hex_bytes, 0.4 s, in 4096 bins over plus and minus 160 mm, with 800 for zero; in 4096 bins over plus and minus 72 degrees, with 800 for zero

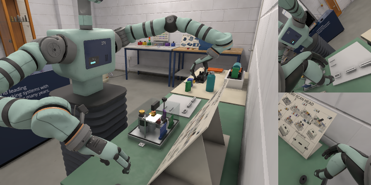R -67 340 361, 19 94 29, 90 -5 -42, 43, tips 12 11 104, 20 67 105, 6 67 105. L 319 256 920, 0 100 0, 98 0 -21, 35, tips 13 -15 104, 20 -63 106, 6 -63 105. Base. Camera 469, -1 36 93, 100 2 0

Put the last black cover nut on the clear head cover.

82179C8ED82673E7AC743800800800800800800800800800800800800800800800911800800800800800800800800800800800800
